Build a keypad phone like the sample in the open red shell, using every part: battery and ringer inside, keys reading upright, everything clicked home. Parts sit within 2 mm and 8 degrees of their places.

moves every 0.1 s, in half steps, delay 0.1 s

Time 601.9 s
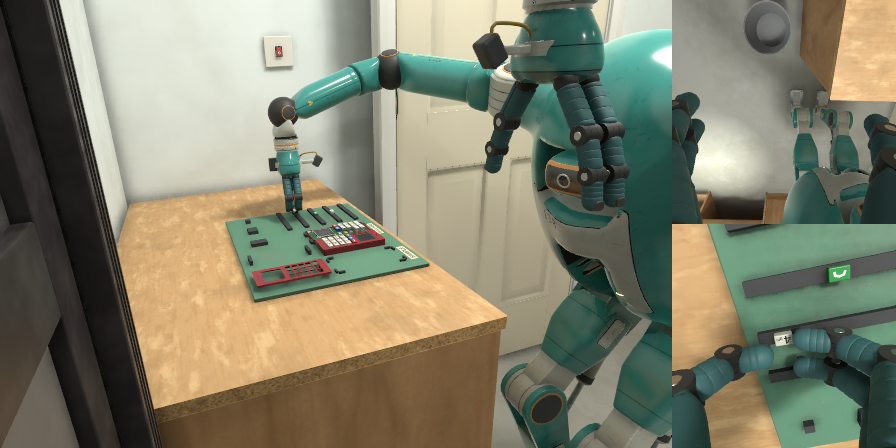C520 R469581515501600494520494402013t500484629i512514631m488514630e535503546 L550526359501600500469500595126t500575645i512426647m488426647e604481310

hold
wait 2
Rt500504500i500495500m500495500
hold
Rt500504500i500495500m500495500
Rt500499500i500499500m500495500
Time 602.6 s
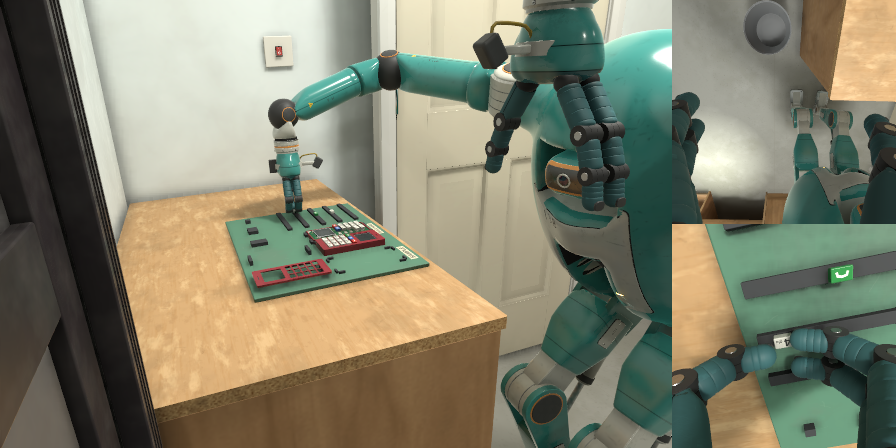C520 R469582515501600494520494402008t500486630i512512631m488511631e535503546 L550526359501600500469500595126t500575645i512426647m488426647e604481310

Ri500499499m500495500
Rm500495500
Rt500503499i500497499m500500499
Rt500505498i500496498m500500499
R500496500
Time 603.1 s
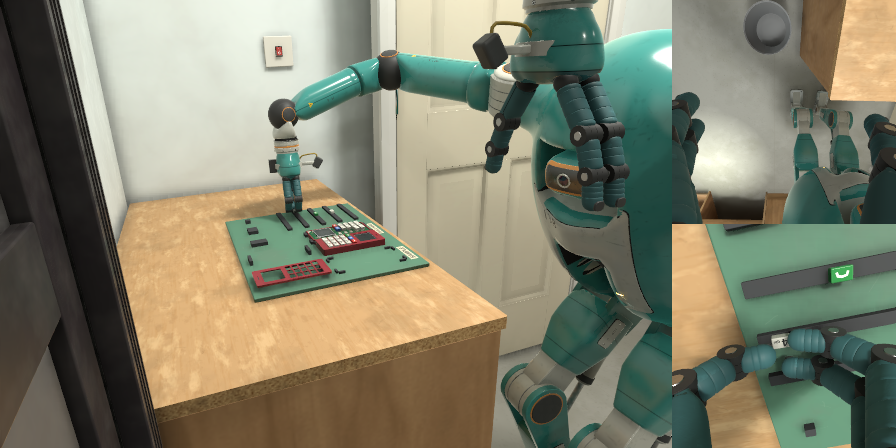C520 R469582515501600494520494402005t500486630i512511631m488505630e535503546 L550526359501600500469500595126t500575645i512426647m488426647e604481310

R500490500i500495498
R500484500
R500480500
R500482500i500494497
hold
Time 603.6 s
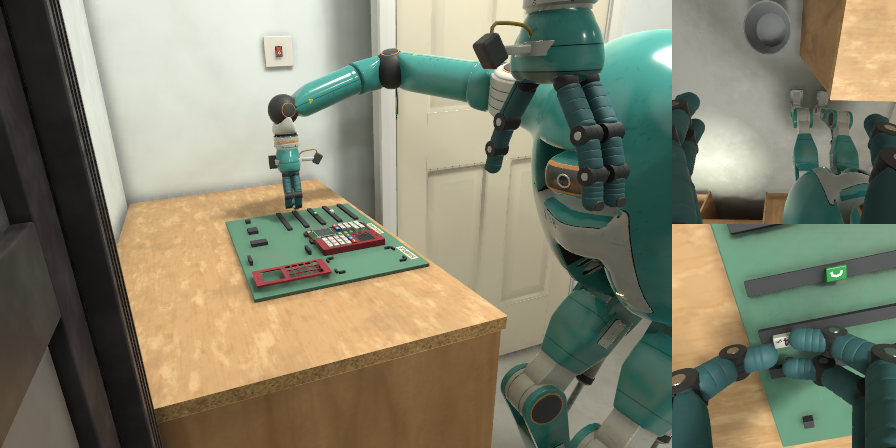C520 R469579515501600494520494402005t500487630i512512632m488506630e536502547 L550526359501600500469500595126t500575645i512426647m488426647e604481310

hold
hold
R511496485
R526490467
R538488454
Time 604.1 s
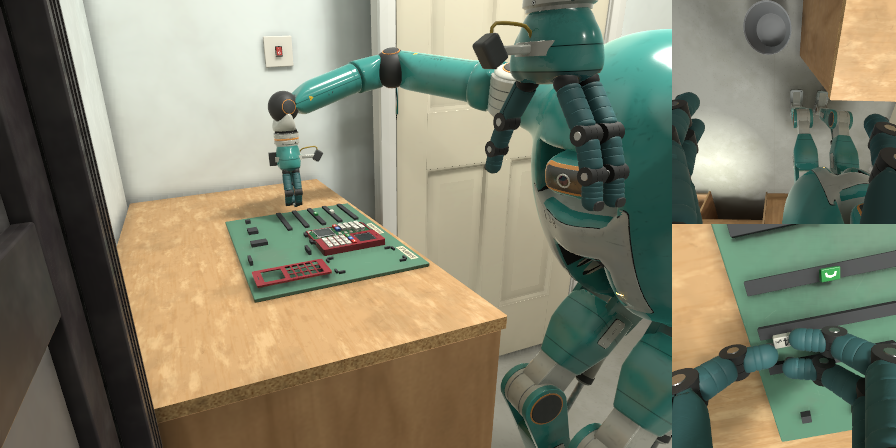C520 R470577514501600494520494402005t500487630i512512632m488506630e536501547 L550526359501600500469500595126t500575645i512426647m488426647e604481310

R549490441e512484506
R556492429e506484501
R561494423
R564496421
R564500421
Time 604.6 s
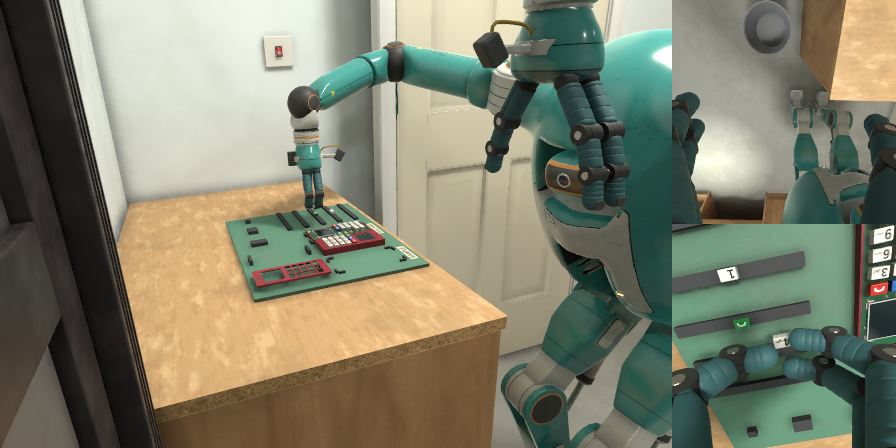C520 R484574496501600494520494402005t500487630i512512632m488506630e538498548 L550526359500600500469500595126t500575645i512426647m488426647e604481310

R559504424
R554508431
R544512447
R533514463
R517516479
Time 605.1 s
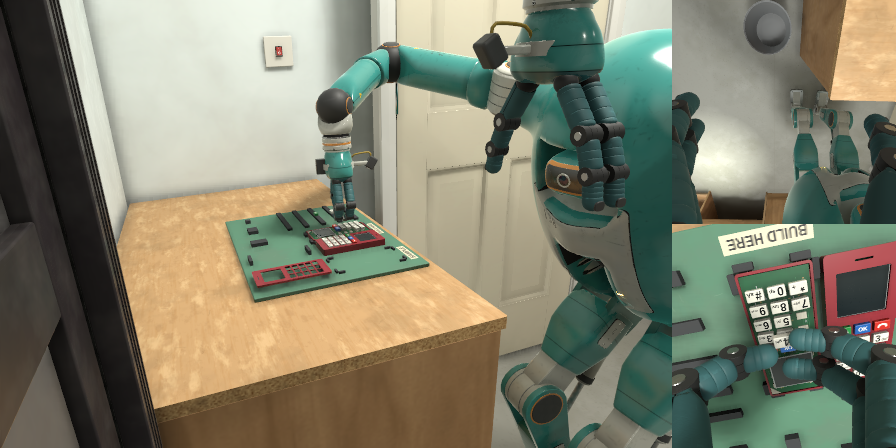C520 R500576477501600494520494402005t500487630i512512632m488506630e534498544 L550526359501600500469500595126t500575645i512426647m488426647e604481310

R508518490e492496489
R503516498e497498495
R500510500
hold
hold
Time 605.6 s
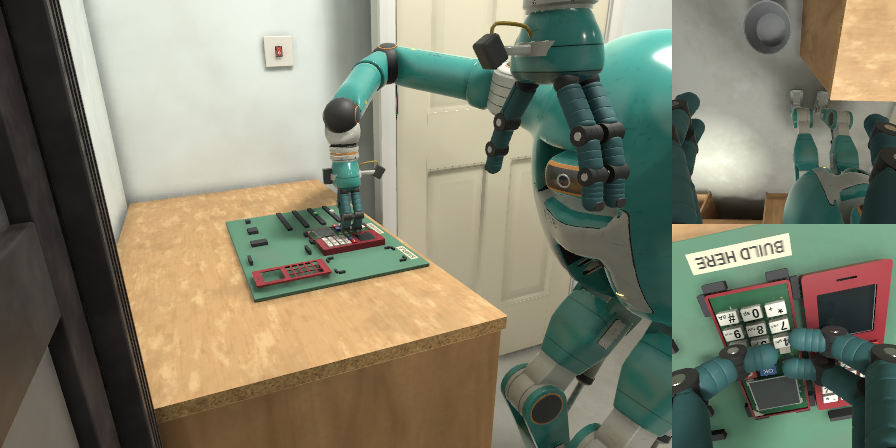C520 R503580474501600494520494402004t500487630i512512632m488506630e532499542 L550526359501600500469500595126t500575645i512426647m488426647e604481310

hold
Rt500502499i500496498
Rt500501500i500499500
Rt500498500i500501500m500502500
Rt500497500i500503500m500503500
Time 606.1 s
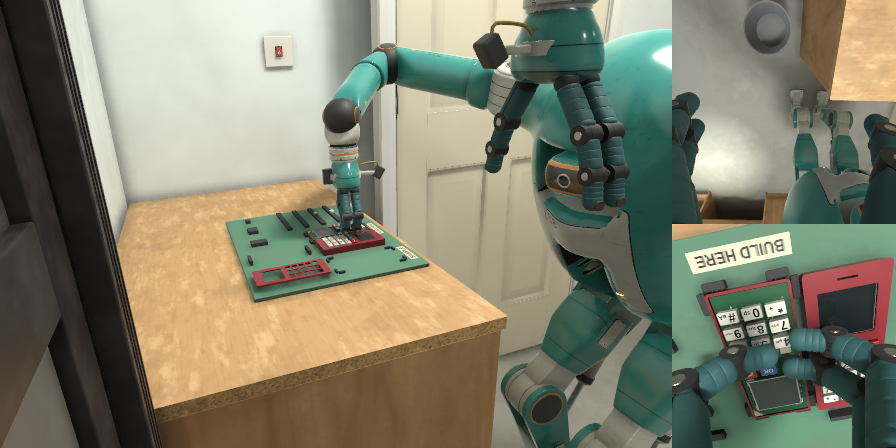C520 R502580474501600494520494402004t500487630i512512632m488506630e532499542 L550526359500600500469500595126t500575645i512426647m488426647e604481310

Rt500495500i500504500m500504500
hold
Rm500502500
Rt500498501
R500498500t500498501
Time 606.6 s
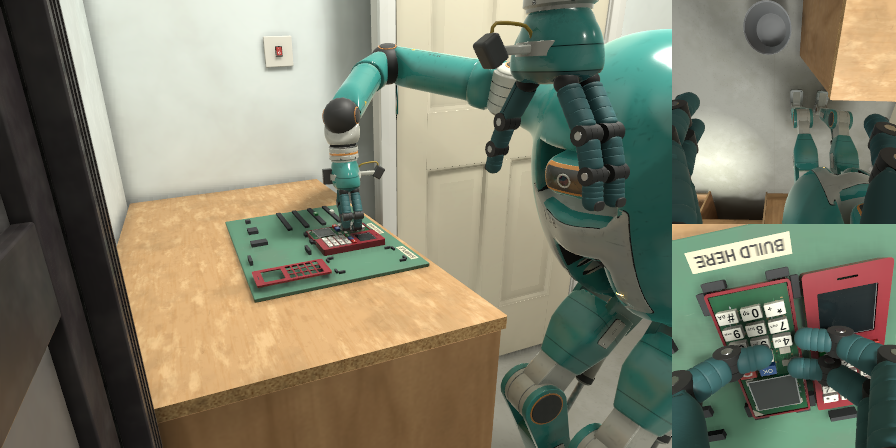C520 R502580474501600494520494402013t500483629i512516632m488510630e532499542 L550526359501600500469500595126t500575645i512426647m488426647e604481310

R500492500
R504486495494500499500
R513480481482500498500t500502500i500500499m500504501
R514480478478500496500i500499499
R509488489t500503500i500499499
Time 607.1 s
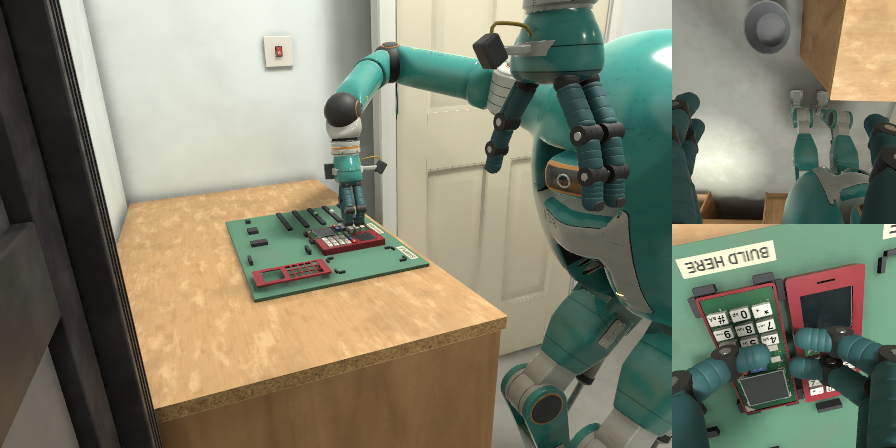C520 R504577472502599488520488403014t500482630i512516632m488511630e534498544 L550526359501600500469500595126t500575645i512426647m488426647e604481310

Ri500499499
hold
R500502500498500501500
hold
hold
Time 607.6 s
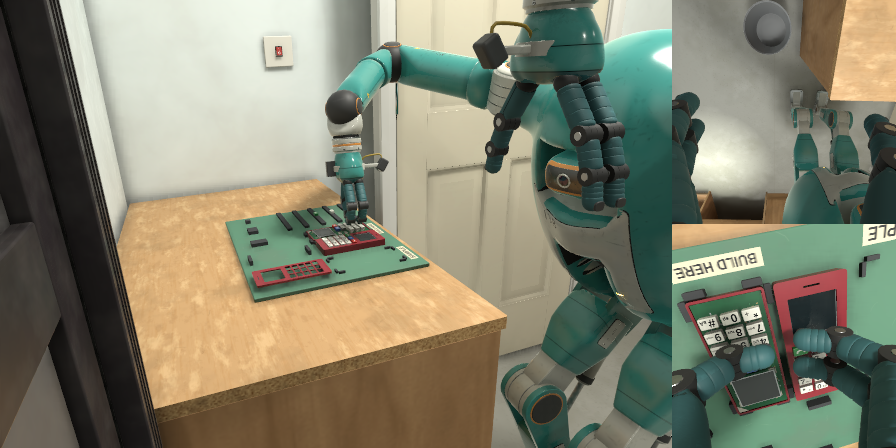C520 R505576471503598482519482404012t500484630i512515631m488514631e535498546 L550526359501600500469500595126t500575645i512426647m488426647e604481310

R500508500
R500518500
R500520500
R500514500499500498500
R500512500493500497500
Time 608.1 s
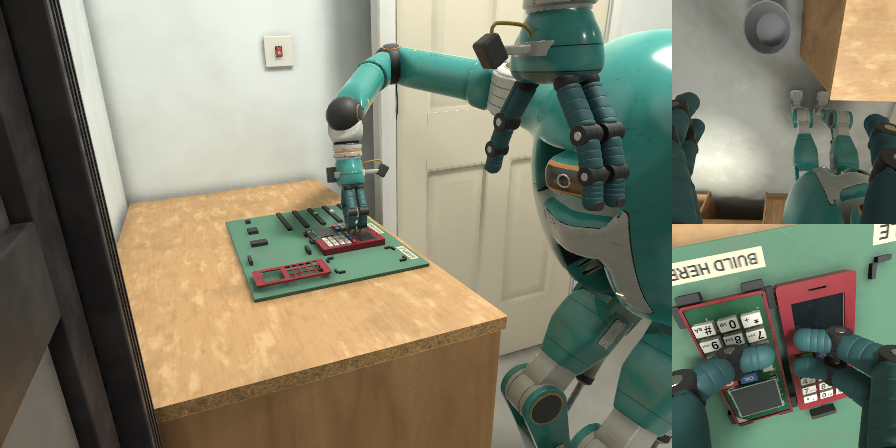C520 R505579471503598482519482404012t500485630i512515631m488514631e535499545 L550526359501600500469500595126t500575645i512426647m488426647e604481310

R498514501489500498500
R500518503492500499500
R500522503t500497502
R501524502t500496503
Rt500495504
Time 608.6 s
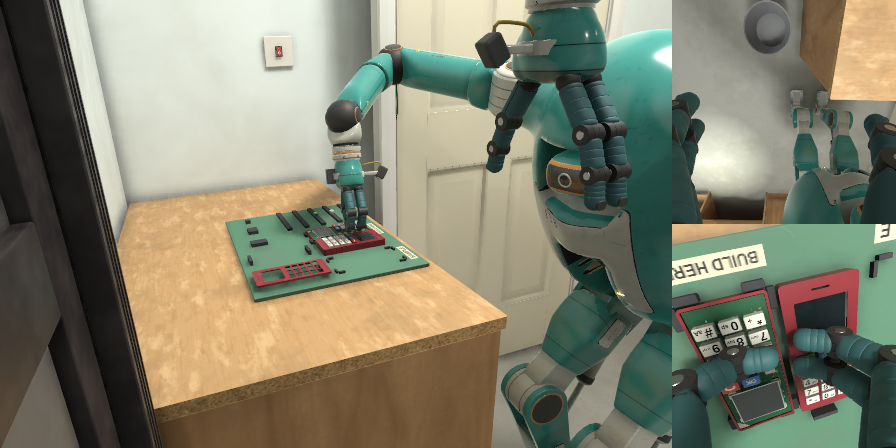C520 R505580471503597477519477405009t500488627i512515631m488514631e536500547 L550526359500600500469500595126t500575645i512426647m488426647e604481310

Rt500494505
hold
R500518500t500493506
R500504500t500492506
R501488502496498498500t500492506
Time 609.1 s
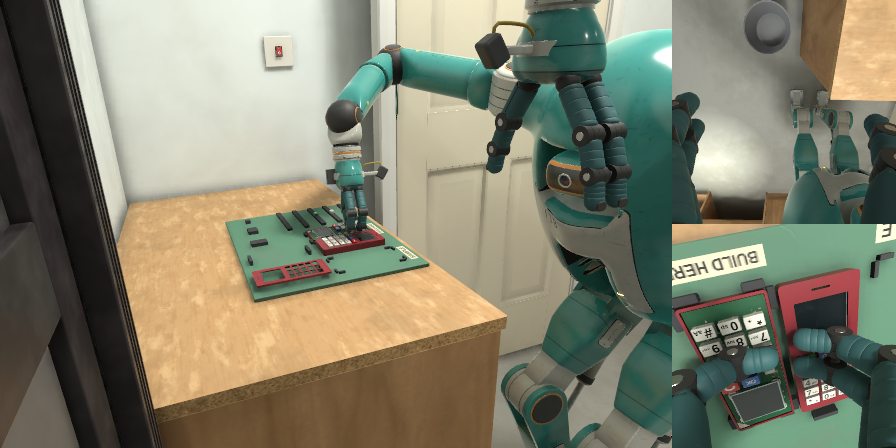C520 R505580471503597478519478404010t500487627i512515631m488514631e536500547 L550526359500600500469500595126t500575645i512426647m488426647e604481310

R507480503500490500500t500492505
R514476502504484499500t500495503
R516484501506484501500t500502499
R514496502506486501500t500505497
R509502503503492500500
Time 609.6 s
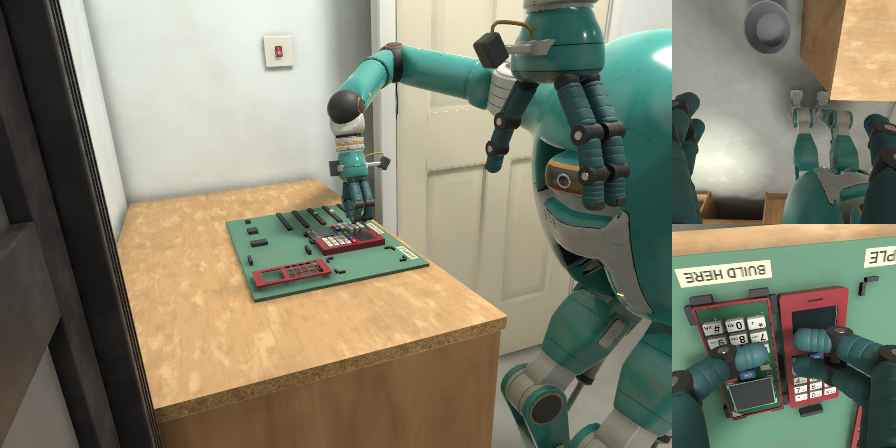C520 R507576471505598481528480406018t500479633i512515631m488514631e537499547 L550526359500600500469500595126t500575645i512426647m488426647e604481310

Rt500503498
hold
hold
R500510500
R500518500
R500518500
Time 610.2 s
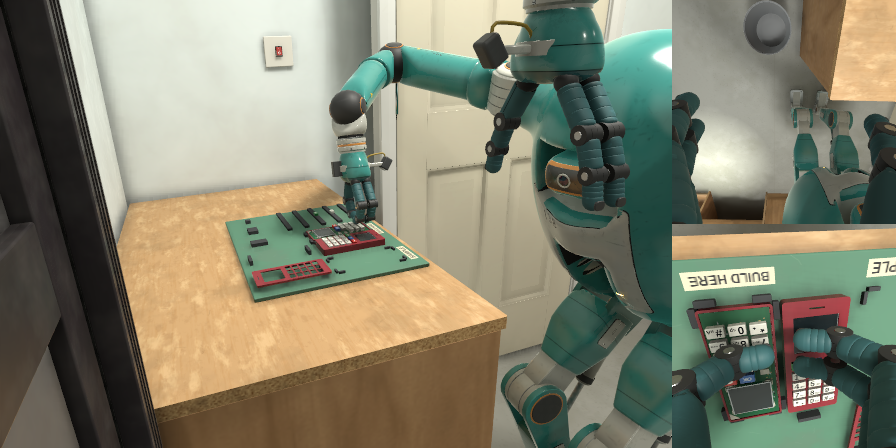C520 R508577472506598482532481407013t500484630i512515631m488514631e537499547 L550526359500600500469500595126t500575645i512426647m488426647e604481310

R500514500
R500514500494498499500
R498514501489500495500
R500516503492500496500
R500522503t500498502
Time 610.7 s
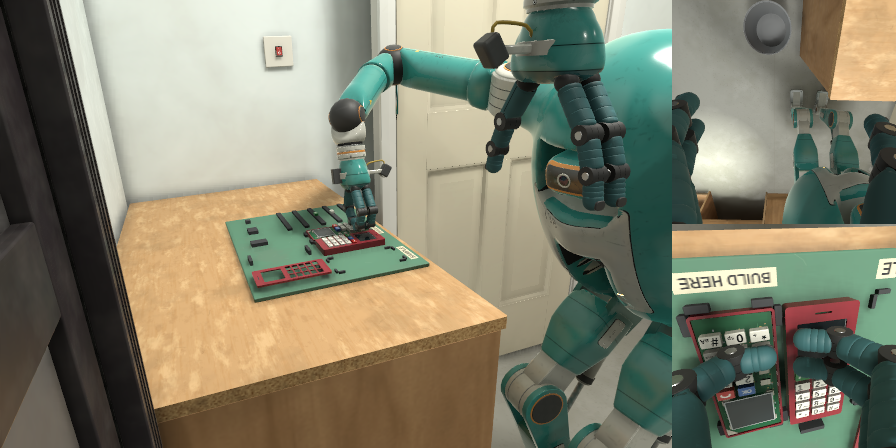C520 R508580472507597479531478408011t500486628i512515631m488514631e537500548 L550526359500600500469500595126t500575645i512426647m488426647e604481310

Rt500497503
Rt500495504
R502520499496500498500t500494505
hold
Rt500493506
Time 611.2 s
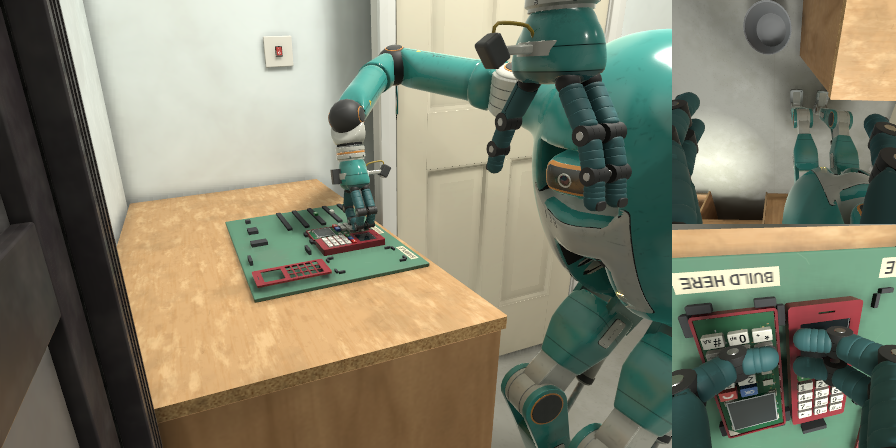C520 R508580472506598479531478408010t500487627i512515631m488514631e537500548 L550526359500600500469500595126t500575645i512426647m488426647e604481310

hold
R501508502t500492506
R501492502t500492507
R506482501499500498500t500492506
R511478502503500500500
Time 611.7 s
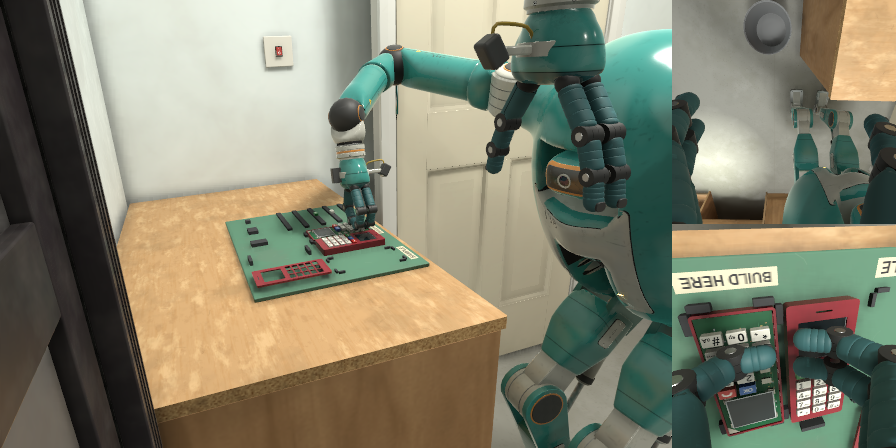C520 R508579472507597478531477408013t500484630i512515631m488514631e537500548 L550526359501600500469500595126t500575645i512426647m488426647e604481310

R514484502506500501500t500500499
R514492502507500503500t500504497e502490499
R508498501t500505496e500490497
hold
hold
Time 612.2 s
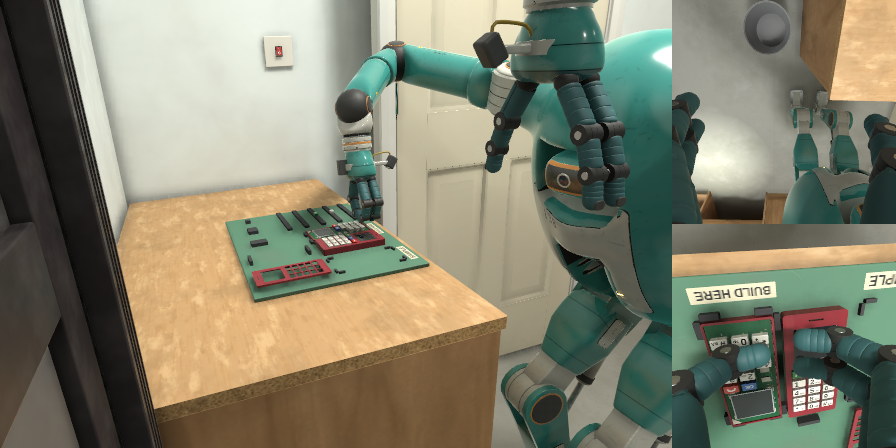C520 R511576473505598483532482407015t500482631i512515631m488514631e538498548 L550526359500600500469500595126t500575645i512426647m488426647e604481310

hold
hold
R502510499
R502520499
R500520500
R500514500
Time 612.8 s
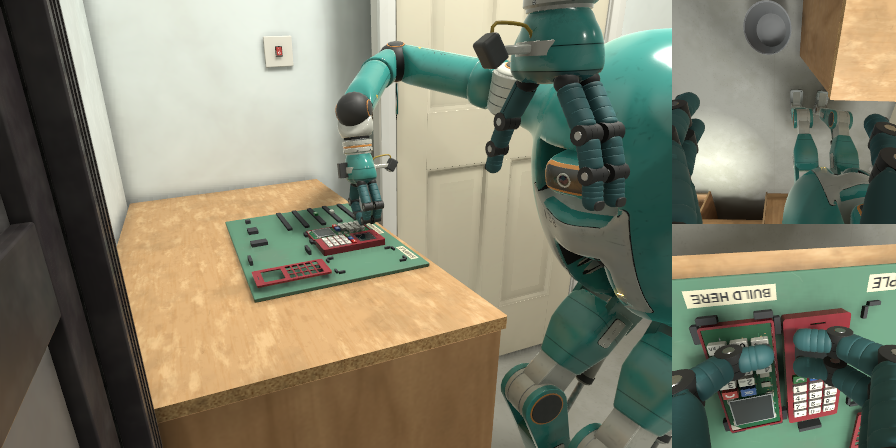C520 R511578473505598482532482407013t500484630i512515631m488514631e538498548 L550526359500600500469500595126t500575645i512426647m488426647e604481310

R501512502493498497500
R501514502489498495500
R500516503492500496500
R500522503
Rt500498503
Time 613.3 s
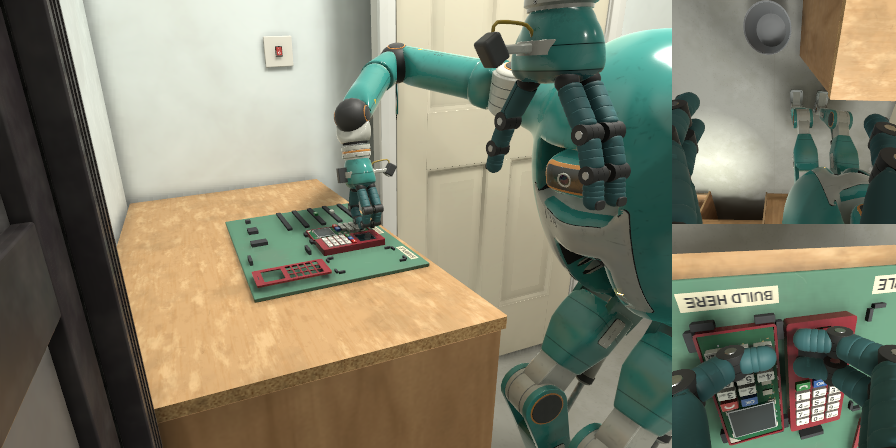C520 R511580473507597478532477408011t500486627i512515631m488514631e539499549 L550526359500600500469500595126t500575645i512426647m488426647e604481310

Rt500497504
Rt500496505
Rt500495505
R502516499
R501498502t500494506
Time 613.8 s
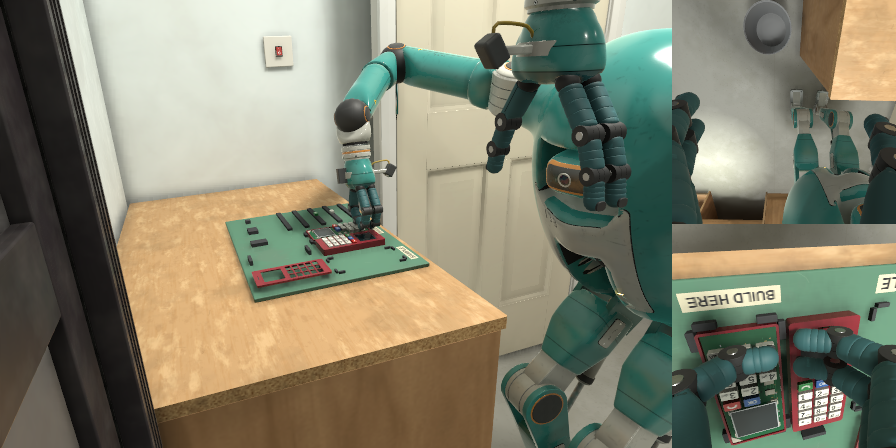C520 R511580473506598479532478408010t500487627i512515631m488514631e539499549 L550526359500600500469500595126t500575645i512426647m488426647e604481310

R497476509496500498500t500493506
R482466537503504500500
R466470567509508503500t500500499
R458482583512510504500t500503497
R454492591512510504500
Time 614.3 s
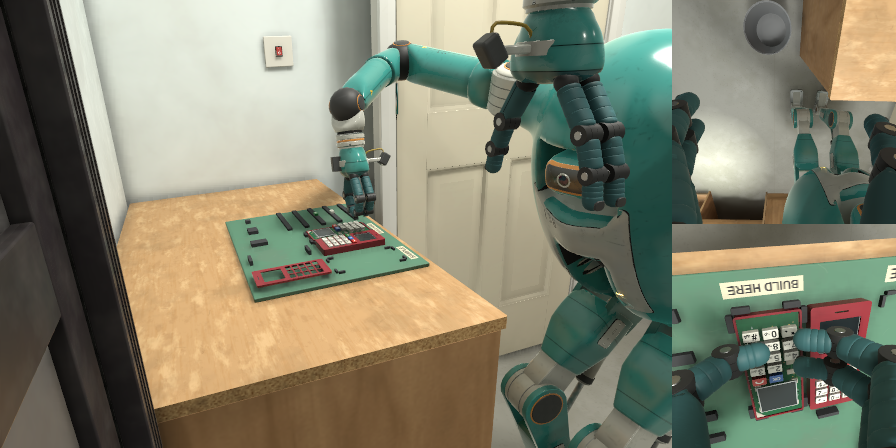C520 R507574481505598482529481406016t500481633i512515631m488514631e543497553 L550526359500600500469500595126t500575645i512426647m488426647e604481310

R452500589512508504500t500502498
R458504583511508502500
R464506571511506502500
R471510557508504501500
R478512542
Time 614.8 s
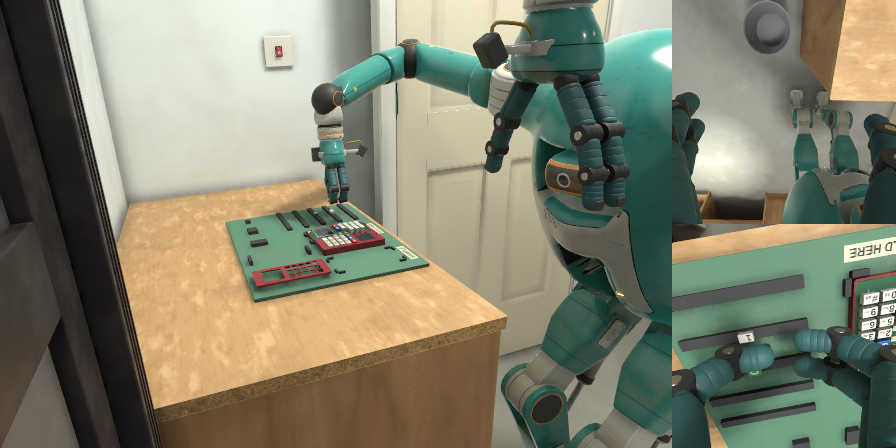C520 R495574504502600492522492403013t500484630i512515631m488514631e549497557 L550526359500600500469500595126t500575645i512426647m488426647e604481310

R486510529501502502500
R495506513
hold
R499502498
hold
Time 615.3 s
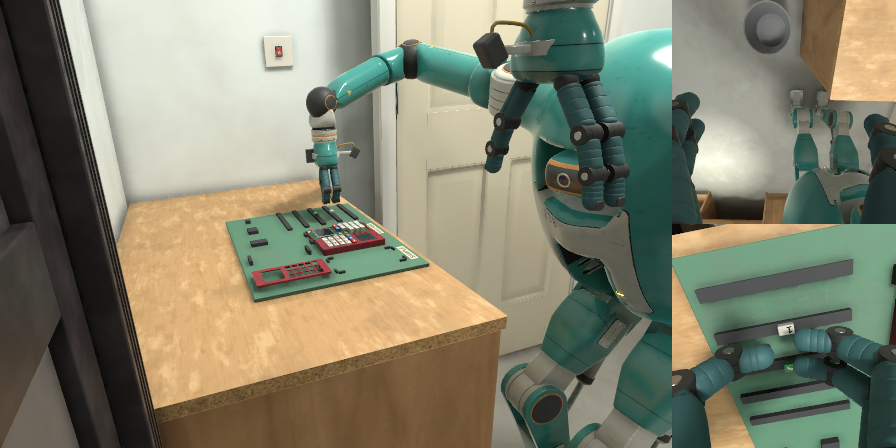C520 R492576511501600493520493402013t500484629i512515631m488514631e550497557 L550526359500600500469500595126t500575645i512426647m488426647e604481310

hold
hold
R502512499
R502522496
R502522496500498500500
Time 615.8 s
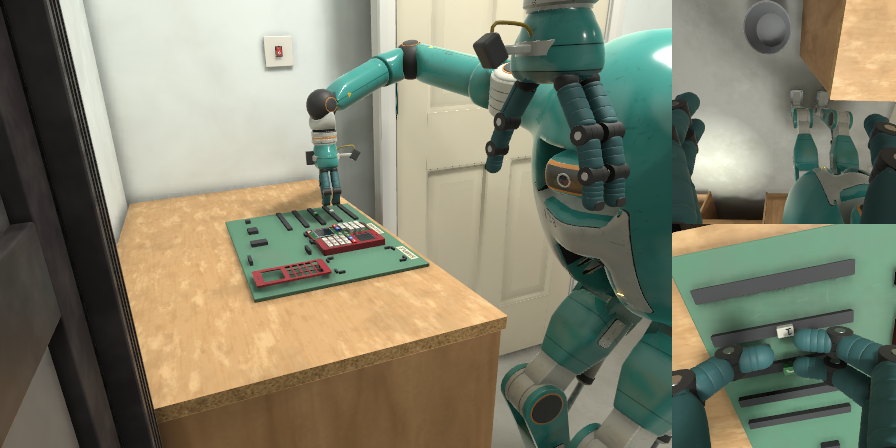C520 R492578511501600493520493402013t500484629i512515631m488514631e549497557 L550526359500600500469500595126t500575645i512426647m488426647e604481310

R502518499
R500512500
R500508500
hold
hold
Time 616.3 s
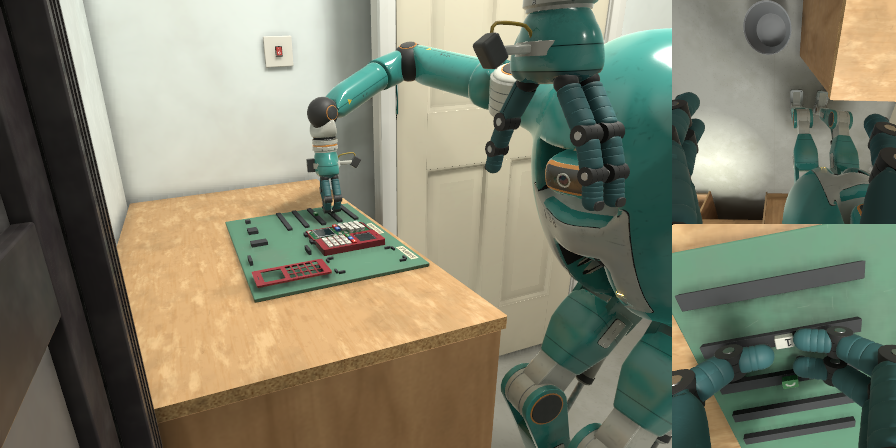C520 R492582511501600493521493402013t500484629i512515631m488514631e548498557 L550526359501600500469500595126t500575645i512426647m488426647e604481310

hold
Rt500505500i500495500m500495500
hold
Ri500495500m500495500
Rt500499500i500499500m500495500
Rm500495500
Rt500501499i500498499m500500499
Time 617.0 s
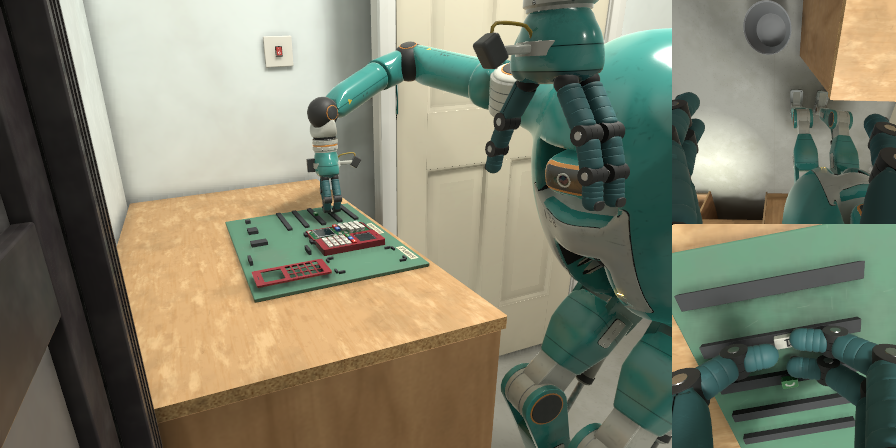C520 R492582511501600493521493403006t500487630i512512632m488509631e548498557 L550526359500600500469500595126t500575645i512426647m488426647e604481310

Rt500504498i500496498m500499499
hold
R500496500t500504498m500499499
R500490500
R500484500i500495498
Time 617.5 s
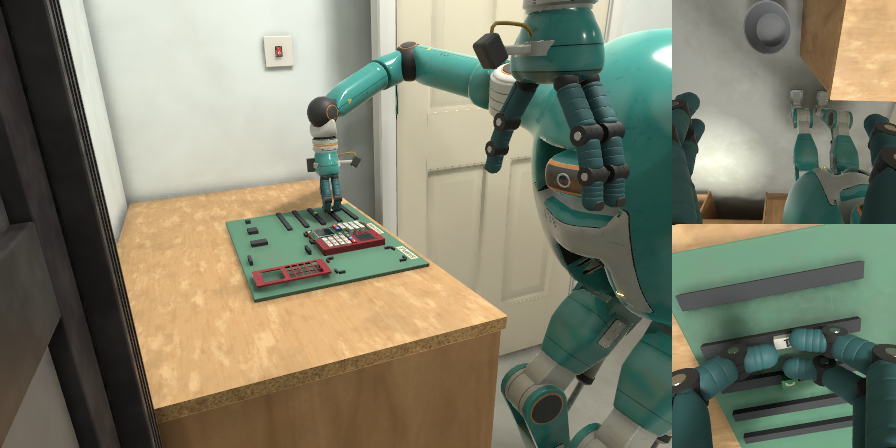C520 R492581511501600493521493403005t500487630i512512631m488506630e548498557 L550526359501600500469500595126t500575645i512426647m488426647e604481310

R500480500
R500484500
R500492500
hold
hold
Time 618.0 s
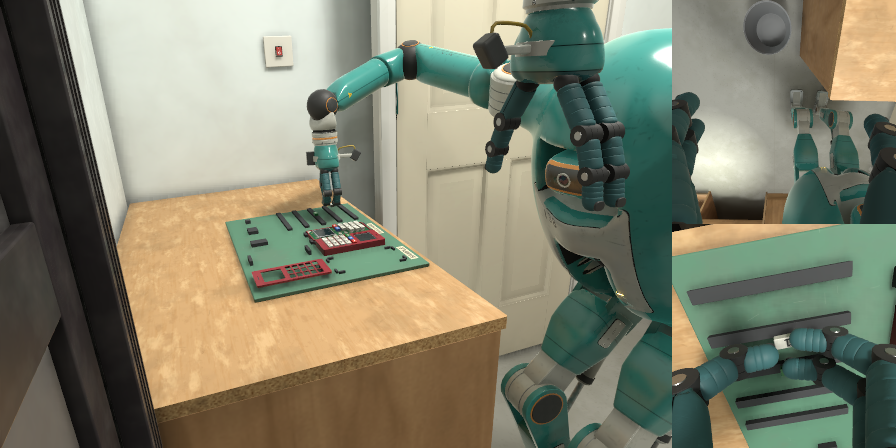C520 R492577510501600493521493403004t500487630i512512632m488506629e549498557 L550526359501600500469500595126t500575645i512426647m488426647e604481310

R503494483
R506488464
R510488444e479496483
R516490428e471494476
R517492415
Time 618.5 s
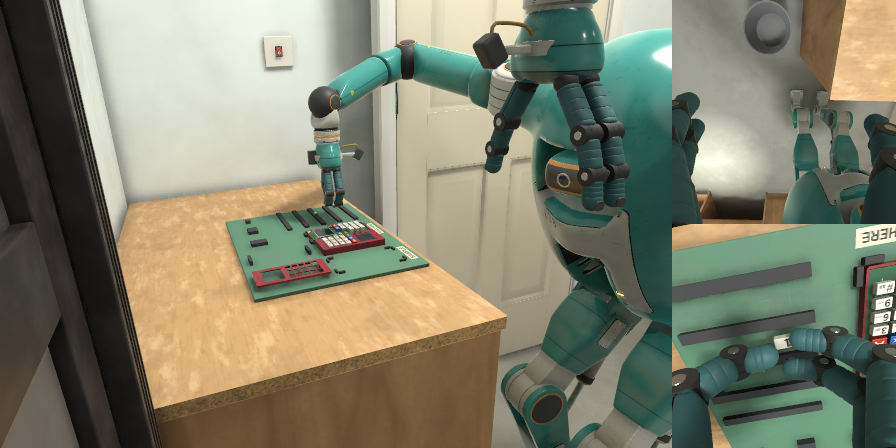C520 R493575503501600493521493403004t500487630i512512632m488506629e547497555 L550526359501600500469500595126t500575645i512426647m488426647e604481310

R519496409
R519502411
R516508421
R511512439
R509514457
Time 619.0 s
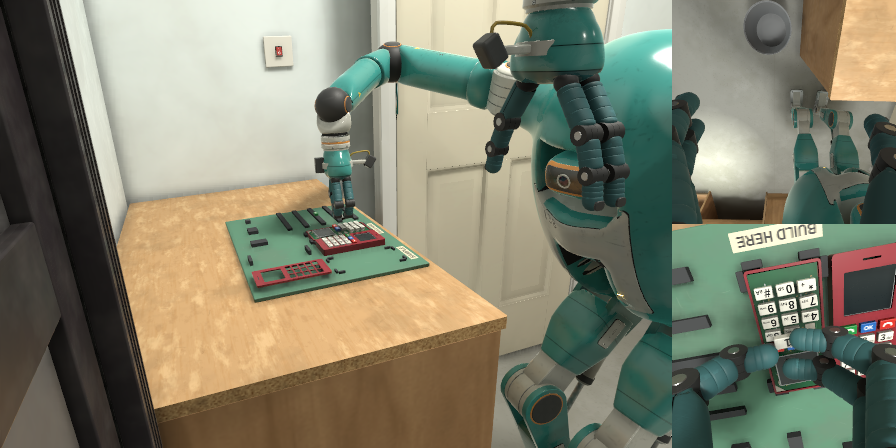C520 R499575478501600494521494402004t500487630i512512632m488506629e535498545 L550526359501600500469500595126t500575645i512426647m488426647e604481310

R506516477
R501518492
R500516497
R500510500
R500504500
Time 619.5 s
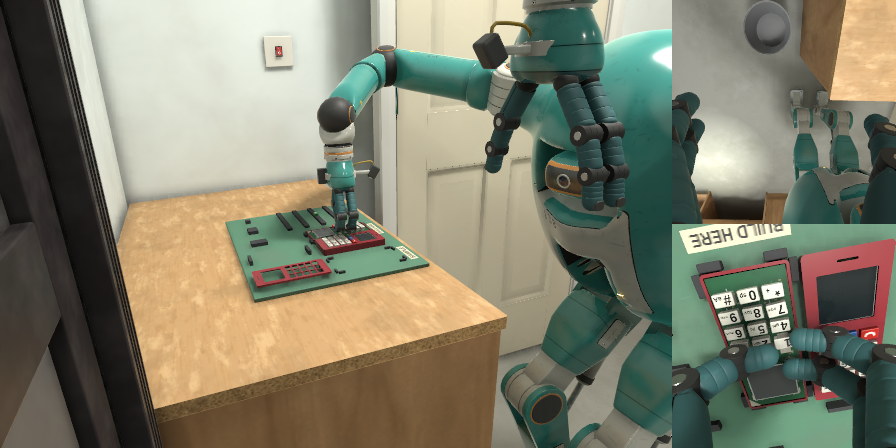C520 R500580473501600493521493402004t500487630i512512632m488506629e531500541 L550526359501600500469500595126t500575645i512426647m488426647e604481310

R500502500
hold
hold
Rt500502499i500496498
Rt500501500i500499500
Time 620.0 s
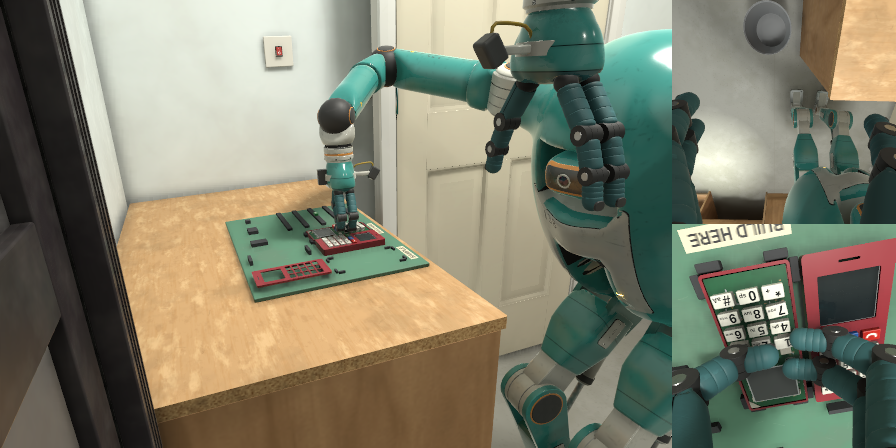C520 R500580473501600493521493403004t500488630i512512632m488506629e531500541 L550526359501600500469500595126t500575645i512426647m488426647e604481310

Rt500499500i500501500m500501500
Rt500497500i500503500m500503500
Rt500495500i500504500m500504500
Rt500496500
hold
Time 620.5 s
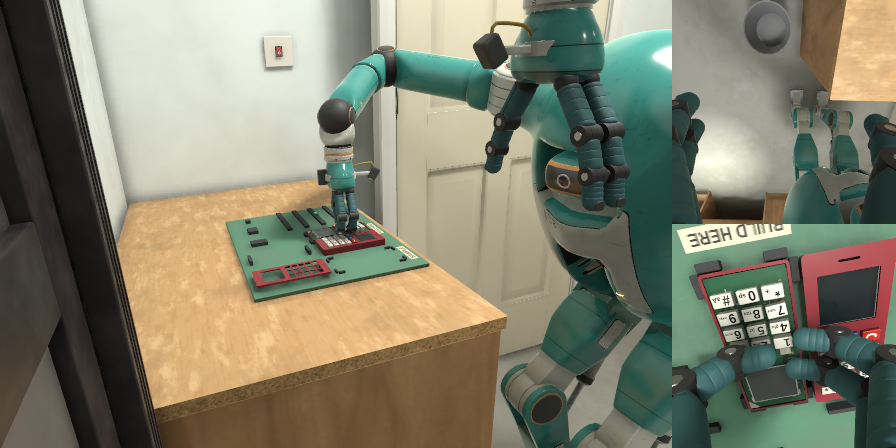C520 R500580473501600493521493403010t500485629i512515632m488509629e531500541 L550526359501600500469500595126t500575645i512426647m488426647e604481310

Rt500498501
R500498500
R500492500
R502486496494500499500
R510480483483500497500t500501500i500499499m500504501
R514480478479500495500t500502500
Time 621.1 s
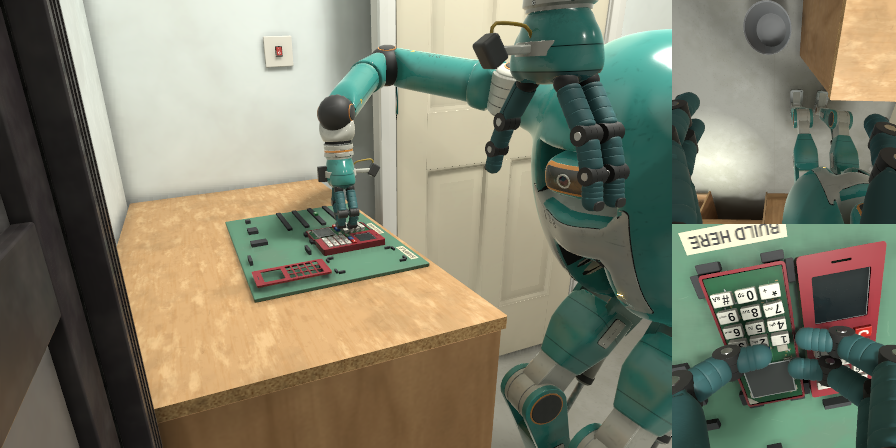C520 R500578472502599490521490403013t500482630i512516632m488510629e532500542 L550526359501600500469500595126t500575645i512426647m488426647e604481310

R510488486488500496500
Ri500499499
hold
hold
R500510500
R500518497
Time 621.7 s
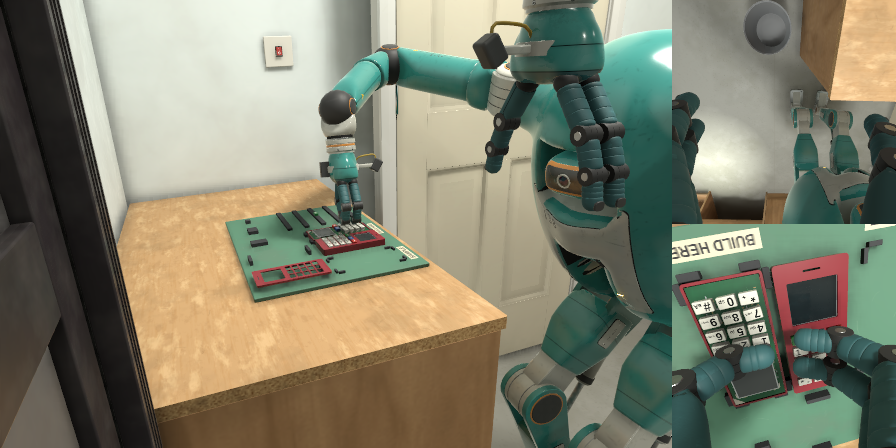C520 R502576470504598482521482404013t500484630i512515631m488514630e534500544 L550526359501600500469500595126t500575645i512426647m488426647e604481310

R500518497
R498514501
R498514501
R500514503497500500500
R501518504493500497500t500499501
